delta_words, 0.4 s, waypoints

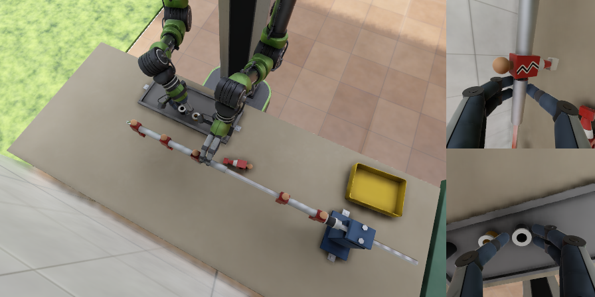R -172 852 491, 0 100 0, -80 0 60, 37, tips 0 -27 145, 12 27 146, -12 28 147. L -56 758 244, -40 47 -79, 21 88 42, 17, tips 0 16 144, 12 -18 146, -12 -18 146. Base. Camera 889, -1 94 35, 100 1 0

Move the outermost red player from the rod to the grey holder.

R left 46 up 50 near 1 tipaway 4 cw 11 tipright 17 open 15t500492500i500507500m500506500 L right 0 close 15t500487495i500510497m500511496 B500500500
